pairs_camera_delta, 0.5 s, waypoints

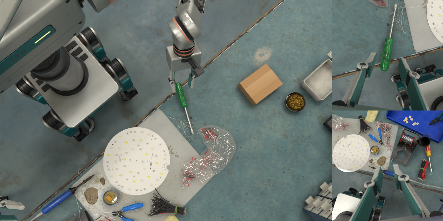R -399 265 708, 49 35 80, -42 90 -13, 25. L 57 -92 975, 2 51 86, -96 25 -12, 52. Camera 1039, 0 -15 -99

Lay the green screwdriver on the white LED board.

R: position x=+0 y=+0 z=+0 | L: position x=+3 y=+33 z=+55 rotation rx=+0.0 ry=+0.0 rz=-0.5 grip=-6
